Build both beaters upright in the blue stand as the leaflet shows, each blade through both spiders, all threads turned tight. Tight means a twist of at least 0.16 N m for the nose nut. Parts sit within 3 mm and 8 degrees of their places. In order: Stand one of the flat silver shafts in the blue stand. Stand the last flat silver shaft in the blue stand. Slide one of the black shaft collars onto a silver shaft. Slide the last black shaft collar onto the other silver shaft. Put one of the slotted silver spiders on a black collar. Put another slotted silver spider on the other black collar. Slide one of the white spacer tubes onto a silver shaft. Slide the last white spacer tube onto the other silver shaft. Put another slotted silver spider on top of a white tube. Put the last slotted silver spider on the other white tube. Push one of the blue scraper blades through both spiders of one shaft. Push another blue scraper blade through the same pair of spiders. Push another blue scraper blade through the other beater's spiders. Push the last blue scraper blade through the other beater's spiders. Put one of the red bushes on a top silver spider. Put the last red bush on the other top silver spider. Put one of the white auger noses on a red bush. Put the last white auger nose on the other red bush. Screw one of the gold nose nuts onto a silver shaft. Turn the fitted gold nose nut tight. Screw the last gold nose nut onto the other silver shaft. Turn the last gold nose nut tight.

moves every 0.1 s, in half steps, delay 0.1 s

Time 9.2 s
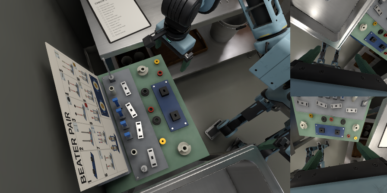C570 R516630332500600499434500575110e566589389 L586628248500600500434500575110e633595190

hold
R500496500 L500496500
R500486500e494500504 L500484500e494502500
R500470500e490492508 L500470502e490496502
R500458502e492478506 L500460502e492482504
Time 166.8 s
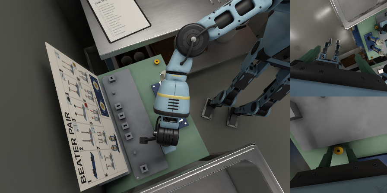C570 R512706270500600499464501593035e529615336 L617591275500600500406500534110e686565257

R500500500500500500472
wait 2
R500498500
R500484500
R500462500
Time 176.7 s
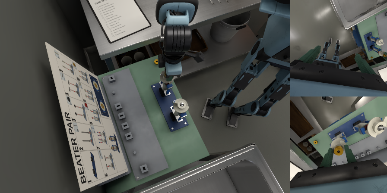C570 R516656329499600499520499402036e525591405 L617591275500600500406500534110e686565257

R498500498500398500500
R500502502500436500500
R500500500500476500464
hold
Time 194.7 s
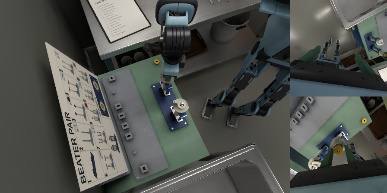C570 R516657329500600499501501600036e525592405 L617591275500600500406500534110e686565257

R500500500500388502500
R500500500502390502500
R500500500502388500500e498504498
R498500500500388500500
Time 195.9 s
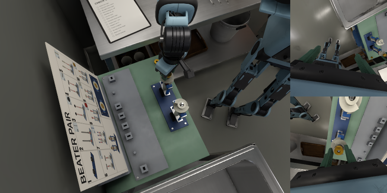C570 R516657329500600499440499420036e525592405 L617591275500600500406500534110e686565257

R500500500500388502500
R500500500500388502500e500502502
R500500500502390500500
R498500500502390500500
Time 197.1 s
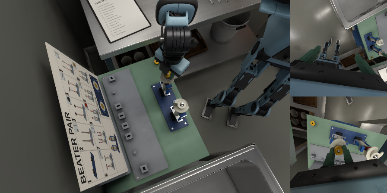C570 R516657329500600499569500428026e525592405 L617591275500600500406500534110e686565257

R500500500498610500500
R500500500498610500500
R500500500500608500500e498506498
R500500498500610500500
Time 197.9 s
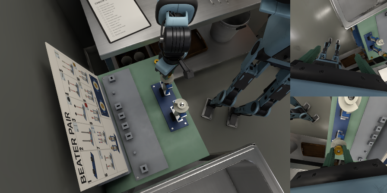C570 R516657329500600499424500435025e524592405 L617591275500600500406500534110e686565257

R500500500500610500500
R500500500500610500500e500504502
R500500500500610500500
R500500500500610502500
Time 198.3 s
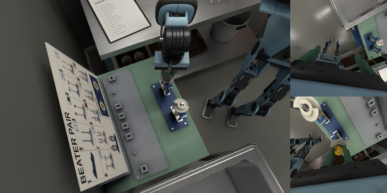C570 R516657329500600499401500512025e524592405 L617591275500600500406500534110e686565257

R500500500500610502500
R500500500500610500500
R498500500500610500500e498508502
R500500500500608500500
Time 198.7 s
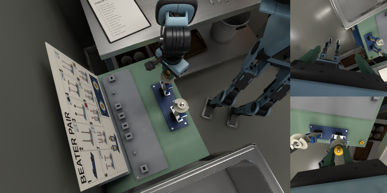C570 R516657329500600499442501581025e524592405 L617591275500600500406500534110e686565257

R500500500500610502500
R500500500500610502500
R500500500500610500500
R500500500500586500500
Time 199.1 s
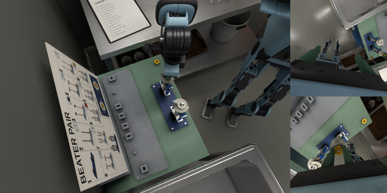C570 R516657329500600499520501598025e524592405 L617591275500600500406500534110e686565257

R500500500500540500500
hold
hold
R500500500500548500500
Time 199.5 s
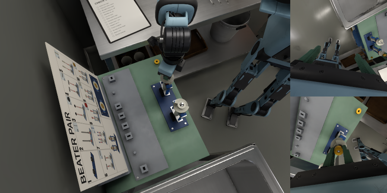C570 R516657329500600499546501589025e524592405 L617591275500600500406500534110e686565257

R500500500500588500500
R500500500500566500500
R500500500500526500500
hold
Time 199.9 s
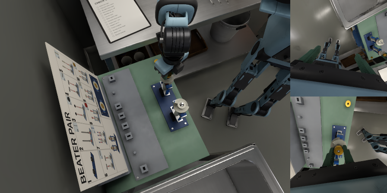C570 R516657329500600499578500563027e524592405 L617591275500600500406500534110e686565257

hold
R500500500500492500500
R500500500500486500500
R500500500500490500500
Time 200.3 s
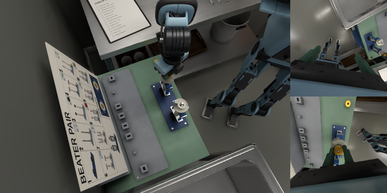C570 R516657329500600499576500565027e524592405 L617591275500600500406500534110e686565257

hold
hold
R500500502500498500512
hold
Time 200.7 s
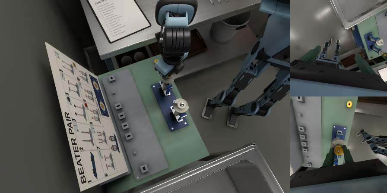C570 R516657329500600499574500567028e524592405 L617591275500600500406500534110e686565257

R500500500
hold
R500498500
R500484500e500508502
R500468502
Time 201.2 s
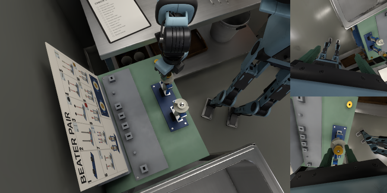C570 R516656329500600500573500568039e524592405 L617591275500600500406500534110e686565257

R498456514
R493454532500498500503
R487468560500496500500
R483490584500496500500
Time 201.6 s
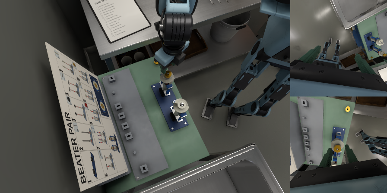C570 R515647334500600499573501569042e526593409 L617591275500600500406500534110e686565257

R482522592500494500500
R481550586500494500500e547508565
R483574572500494500500e539510549
R485588560500494500500e529504534
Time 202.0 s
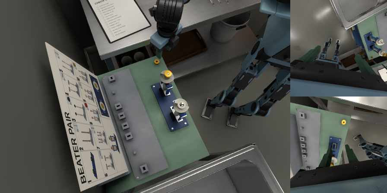C570 R511654353500600499570501572042e536593424 L617591276500600500406500534110e686565257

R489594550500492500500e518500520
R491598544500492500500e510506510
R493600538500492500500
R495600534500494500500
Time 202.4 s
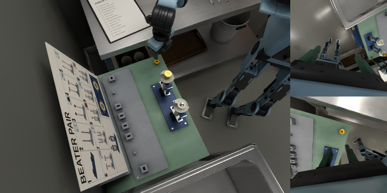C570 R509675363500600499566501575042e541594429 L617591275500600500406500534110e686565257

R497598534500496502500e490508488
R495592532500496502500e486512482
R496570524e486510482
R498544516e490508486
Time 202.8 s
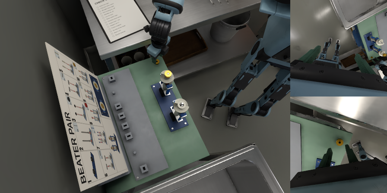C570 R508696370500600499563501578042e538596426 L617591275500600500406500534110e686565257

R500520506
hold
hold
hold
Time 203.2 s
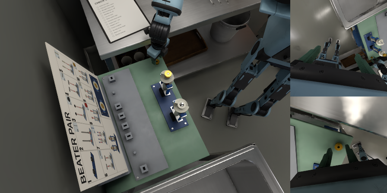C570 R508700371500600499563501578042e537597425 L617591275500600500406500534110e686565257

R500516500e488494484
R500532500e475490468
R500530500e475494466
R498520500e486494480
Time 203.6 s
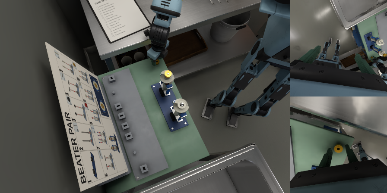C570 R508704371500600499563501578042e534596421 L617591275500600500406501534110e686565257

R500510500e492498488
hold
hold
R500502500500500498460
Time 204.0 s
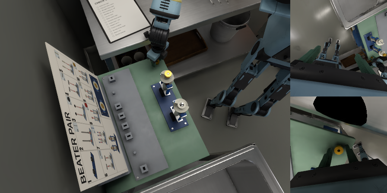C570 R508706371500600499563501578042e532595418 L617591275500600500406500534110e686565257

R500500500500500498460
R500500500500500500461
hold
R502498500
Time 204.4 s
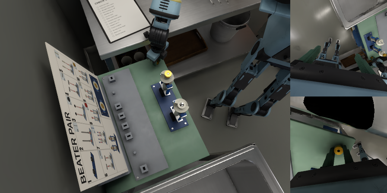C570 R508706371500600499563501578026e532595418 L617591275500600500406500534110e686565257

R500484500
R500466498e510482516
R506440494500496500500e516474524
R516418486500492500500e527476536
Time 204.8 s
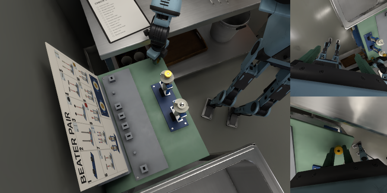C570 R508701371500600499563501578026e533593420 L617591275500600500406501534110e686565257

R524408474500486500500e529482536
R533410463500480500500e520484524
R539414453500476500500e512490514
R541418447500472500500e504496506
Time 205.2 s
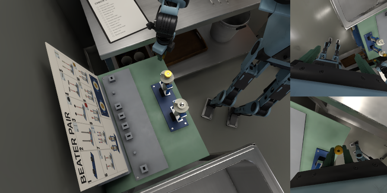C570 R514682365500600499553501585025e539589427 L617591275500600500406501534110e686565257

R543424443502470498500
R545426437500468498500
R541430431500468500500
R537434427500466500500
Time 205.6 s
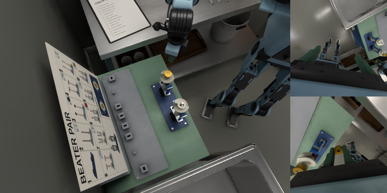C570 R523665352500600499532501595025e538588426 L617591275500600500406501534110e686565257

R529440419500464498500
R521448414500464498500
R514456406500464500500
R508466402500464500500
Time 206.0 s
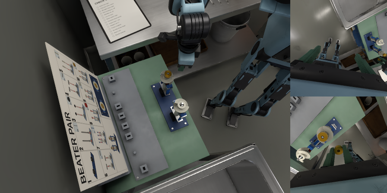C570 R529652334501600499505501600025e529589414 L617591275500600500406501534110e686565257

R504478398500464500500
R500490396500466500500
R496504398500466500500
R494512406498468502500
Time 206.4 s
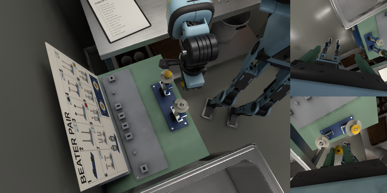C570 R529648312501600500479500598025e520592391 L617591275500600500406501534110e686565257

R495512430498476502500e493502432
R495508456498478500500
R496504480498450500500
R498502496500414500500
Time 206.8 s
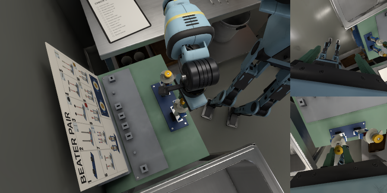C570 R528650298501600499458501591025e518593376 L617591275500600500406501534110e686565257

R500500500500396500500
R502500502500392500500
R500500502500392500500
R500500500500392500500
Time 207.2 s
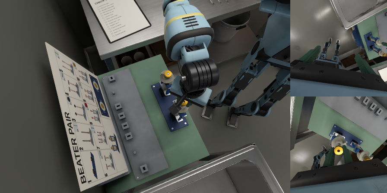C570 R528650298501600499406501535025e518594375 L617591275500600500406500534110e686565257

R500500500500392500500e500494498
R500500500500392502500
R500498500498392500500
R500500500500392500500
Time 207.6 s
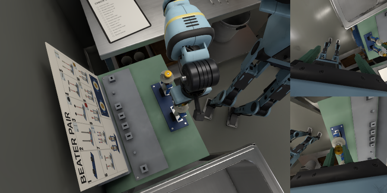C570 R528650298500600499410500457025e518593375 L617591275500600500406500534110e686565257

R500500500500392500500
R500500500500400500500
R500500500500438500500
R500500500500478500500
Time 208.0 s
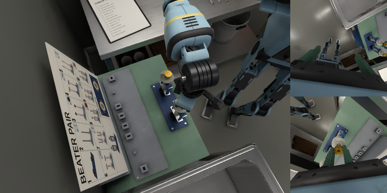C570 R528650298501600499463500407025e518594375 L617591275500600500406500534110e686565257

R500500500
hold
R500500500
R500506500500500502500
R500514500
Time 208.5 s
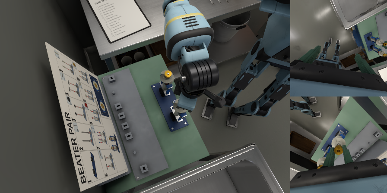C570 R528650298500600499467500406025e518594375 L617591275500600500406500534110e686565257

R500516500
R500516500
R500514500
R500512500
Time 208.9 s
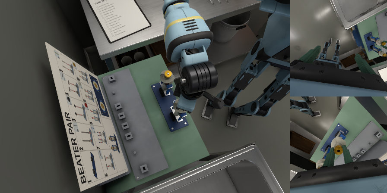C570 R528654298500600500467500406025e518594375 L617591275500600500406500534110e686565257

hold
R500502502
hold
hold
R500502500500542500500
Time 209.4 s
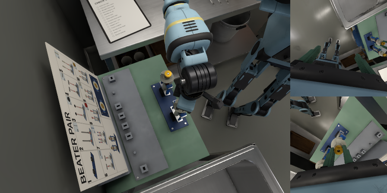C570 R528655299500600499467499406025e518595375 L617591275500600500406500534110e686565257

R500504500500586500500e500494498
R500504500500604500500
R500504500500606500500
R500504500498608500500
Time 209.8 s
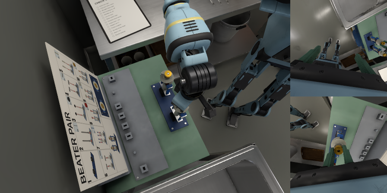C570 R528655299500600499426499433025e518594375 L617591275500600500406500534110e687565257

R500504500498608500500
R498504500498606500500
R498504500500606500500
R498504500500606500500e500496498
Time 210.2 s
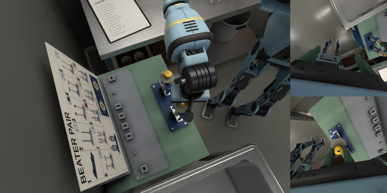C570 R528655299500600499400500506025e518595375 L617591275500600500406500534110e687565257

R500504500500606500500
R500504500498608500500
R500504500498606502500
R498504500500606500500
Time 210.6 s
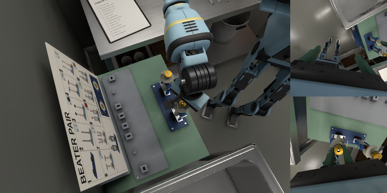C570 R528655299500600499434500575025e518594375 L617591275500600500406500534110e687565257

R498504500500606500500
R500504500500608500500
R500504500498606500500e500496500
R500504500498606500500
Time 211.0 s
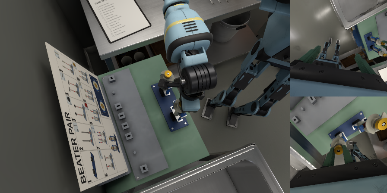C570 R528655298500600500508500600025e518595375 L617591275500600500406500534110e687565257

R500504500500606500500
R498504500500604500500
R498504500498598500500
R500504500498564500500
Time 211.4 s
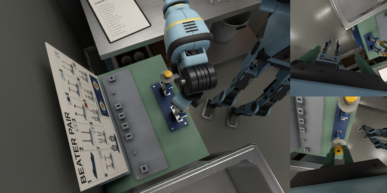C570 R528655298500600500576500565025e518595375 L617591275500600500406500534110e687565257

R500504500
hold
hold
R498504500500500500511
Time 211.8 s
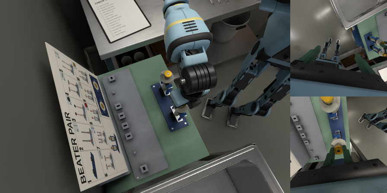C570 R528655299500600499591501542025e518595375 L617591275500600500406500534110e687565257

hold
R500504500
hold
R500498500500476502500
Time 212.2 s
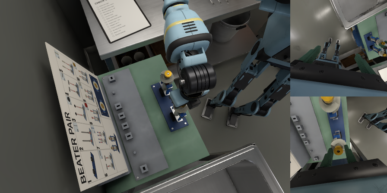C570 R528656299500600499591500542036e518595375 L617591275500600500406501534110e686565257

R500500500500432500500
R500500500500400500500e500494498
R498500500502390500500
R500498498502388500500
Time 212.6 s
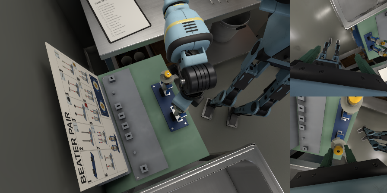C570 R528655299499600499556501583036e518595375 L617591275500600500406500534110e686565257

R500500500500388500500
R500500500500388500500
R500502500502388500500
R500502500502390500500
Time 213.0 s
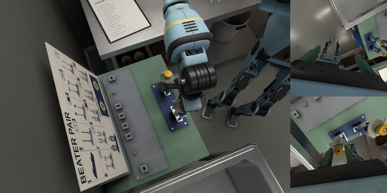C570 R528655299499600499476501597036e518595375 L617591275500600500406500534110e686565257

R500500500500390500500e500494500
R500500500500390500500
R500498500502388500500
R500500500502388500500
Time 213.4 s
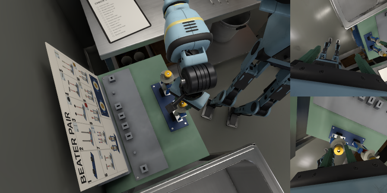C570 R528655299499600499412500548036e518594375 L617591275500600500406500534110e686565257

R500500500500388500500
R500502500500390500500
R500502500502390500500e500494496
R500500500502388500500
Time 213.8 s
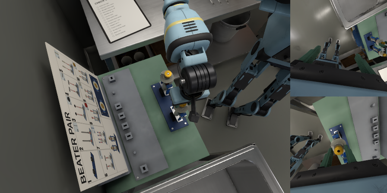C570 R528656299500600499406499467036e518595375 L617591275500600500406500534110e686565257

R500498500500388500500
R500500500500388500500
R500500500500388500500
R500500500502390500500
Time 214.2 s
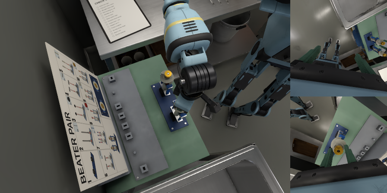C570 R528655298500600499462499408036e518594375 L617591275500600500406500534110e687565257

R500500500502390500500
R500500500500388500500
R500502500500388500500e500494500
R500500500500388500500
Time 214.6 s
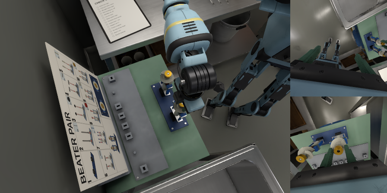C570 R528655299500600500543500410036e518595375 L617591275500600500406500534110e687565257

R500498500500390500500
R500502502500414500500
R500502500500456500500
R500500500500488500464
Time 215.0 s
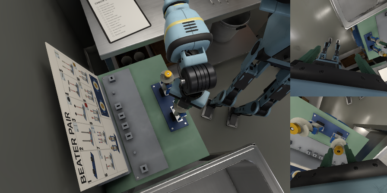C570 R528656299500600499591500458036e518594375 L617591275500600500406500534110e687565257

hold
R500500500500526500500
R500500500500572500500
R500500500500602500500
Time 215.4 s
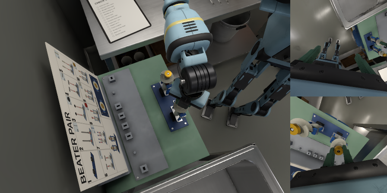C570 R528656299500600499585500447025e518594375 L617591275500600500406500534110e687565257

R500500500498610500500e500496498
R500500500498612500500
R500500500500612500500
R500500498500610502500
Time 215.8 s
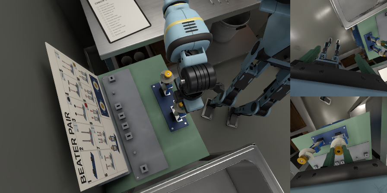C570 R528656299500600499518499402025e518594375 L617591275500600500406500534110e686565257

R500500498498612502500
R500500500498612500500
R498500500498612500500e500494500
R500500500498610500500
